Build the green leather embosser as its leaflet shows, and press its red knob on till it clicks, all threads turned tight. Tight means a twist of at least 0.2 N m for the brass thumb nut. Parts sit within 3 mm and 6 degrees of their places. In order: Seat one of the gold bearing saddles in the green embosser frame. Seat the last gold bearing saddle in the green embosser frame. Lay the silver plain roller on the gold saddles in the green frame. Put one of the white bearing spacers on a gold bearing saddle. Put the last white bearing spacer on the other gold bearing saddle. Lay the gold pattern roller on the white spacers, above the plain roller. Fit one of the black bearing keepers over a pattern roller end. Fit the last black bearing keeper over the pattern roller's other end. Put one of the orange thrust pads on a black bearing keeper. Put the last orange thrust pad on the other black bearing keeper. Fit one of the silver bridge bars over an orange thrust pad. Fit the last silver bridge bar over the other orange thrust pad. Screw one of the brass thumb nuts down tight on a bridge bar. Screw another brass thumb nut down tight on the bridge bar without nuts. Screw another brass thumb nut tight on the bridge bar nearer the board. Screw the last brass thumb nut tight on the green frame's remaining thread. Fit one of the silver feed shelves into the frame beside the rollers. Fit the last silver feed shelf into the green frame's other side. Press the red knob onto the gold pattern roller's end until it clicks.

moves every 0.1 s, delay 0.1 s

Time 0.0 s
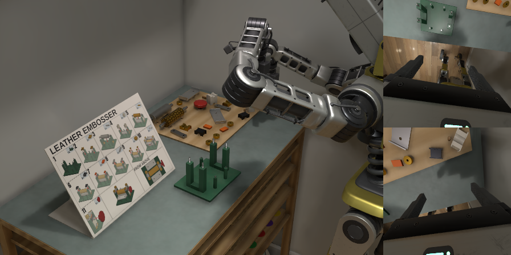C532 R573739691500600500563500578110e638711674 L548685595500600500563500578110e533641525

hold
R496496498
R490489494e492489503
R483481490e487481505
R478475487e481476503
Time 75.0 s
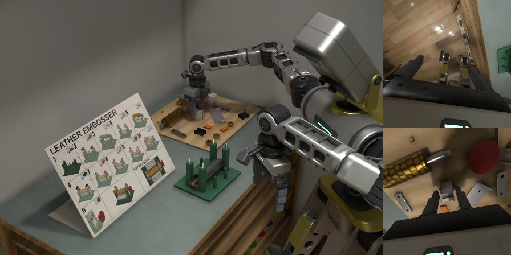C532 R506758698500600500564500577039e576688686 L548703496500600500468500595110e599660446

R500500500
hold
hold
R500498500
R500491500
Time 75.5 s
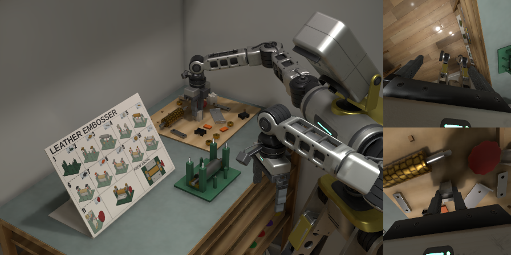C532 R506758698500600500563500577026e576688686 L548703496500600500468500595110e599660446

R501482496
R504474482
R506470467
R509473454500499500500e512501503
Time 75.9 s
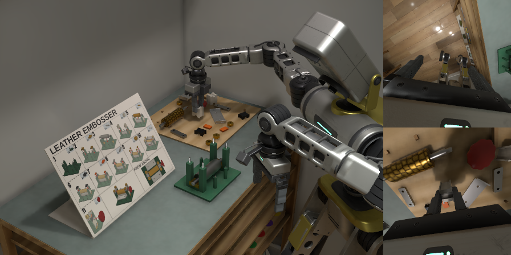C532 R507749693500600500564500577026e580687686 L548703496500600500468500595110e599660446

R511478446
R511482443499498499500
R512485441499498499500
R512485440
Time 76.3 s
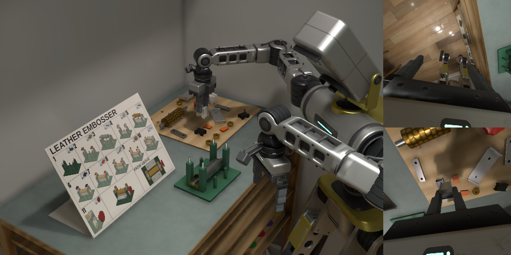C532 R512740669500600501562500579026e582687687 L548703496500600500468500595110e599660446

R512485441499498499500
R511485441
R511485440499498500500
R511485440
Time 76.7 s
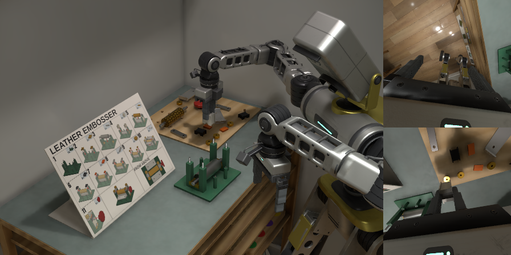C532 R517733644500600501560500580026e574687685 L548703496500600500468500595110e599660446

R512486441499499499500
R511488445500499499500
R509490451
R507495463499499500500e471498484 Le500500500
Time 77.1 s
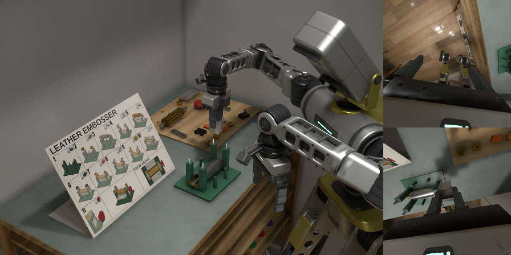C532 R523727619500600501559499581026e556689678 L548703496500600500468500595110e599660446

R505501476
R503504488
R501506496
hold
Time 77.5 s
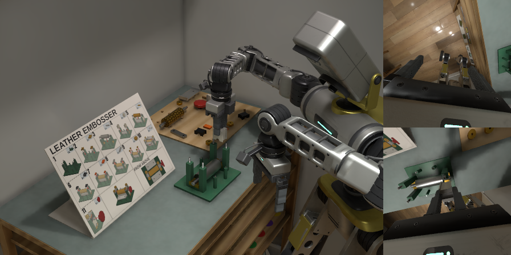C532 R525727610500600500558500581026e551688675 L548703496500600500468500595110e599660446

hold
hold
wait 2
R500507500
R500513500
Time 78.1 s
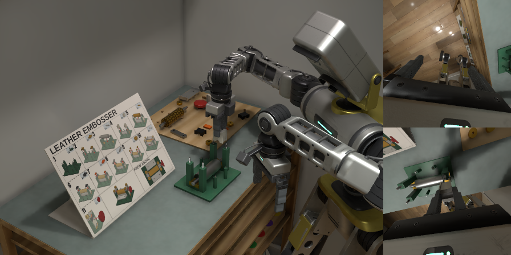C532 R524728610500600500558500581026e552688675 L548703496500600500468500595110e599660446

R500513500500499500500
R500510500
R500509500
R500511501
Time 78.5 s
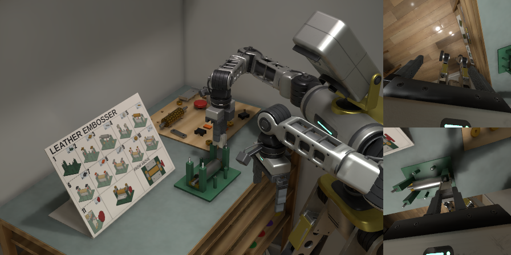C532 R524734610500600500557500582026e552689676 L548703496500600500468500595110e599660446

R500516500
R500522500
R500524500
R500523500
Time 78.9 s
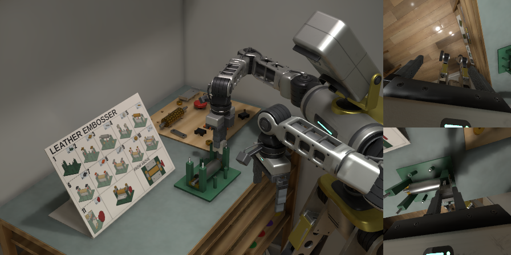C532 R524742610500600500557500582026e553691676 L548703496500600500468500595110e599660446

R500519500
R500514500
R500508500
R500505500
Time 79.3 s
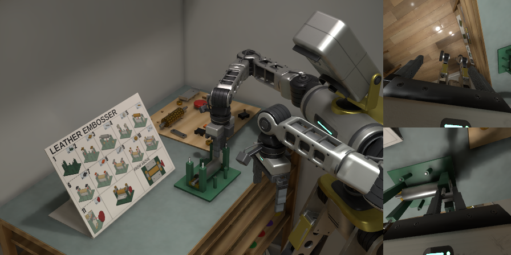C532 R524749610500600500557500582026e553692676 L548703496500600500468500595110e599660446

hold
hold
R499501500500500500510
hold
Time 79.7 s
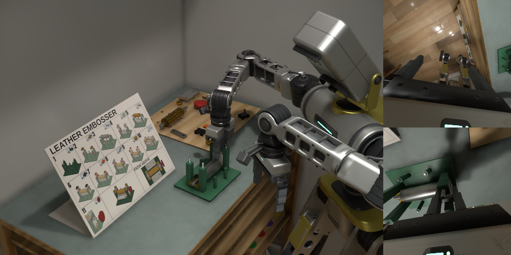C532 R525750610500600500557500582027e553692676 L548703496500600500468500595110e599660446

hold
hold
R501498500
R501491500
